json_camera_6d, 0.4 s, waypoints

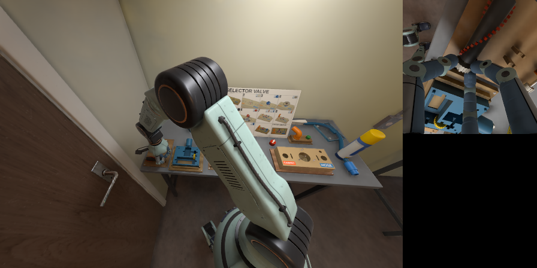R -209 125 730, 0 62 78, 7 -78 62, 15, tips 0 -27 147, 7 6 147, -9 6 147. Base. Camera 690, 0 -63 -78
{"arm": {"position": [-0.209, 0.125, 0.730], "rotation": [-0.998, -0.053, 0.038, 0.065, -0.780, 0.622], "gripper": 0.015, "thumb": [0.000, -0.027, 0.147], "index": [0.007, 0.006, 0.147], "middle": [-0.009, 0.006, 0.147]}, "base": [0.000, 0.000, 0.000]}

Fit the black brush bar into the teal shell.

{"arm": {"position": [-0.209, 0.118, 0.721], "rotation": [-0.998, -0.053, 0.037, 0.064, -0.780, 0.623], "gripper": 0.000, "thumb": [0.000, -0.017, 0.143], "index": [-0.001, -0.003, 0.140], "middle": [0.001, -0.002, 0.141]}, "base": [0.000, 0.000, 0.000]}
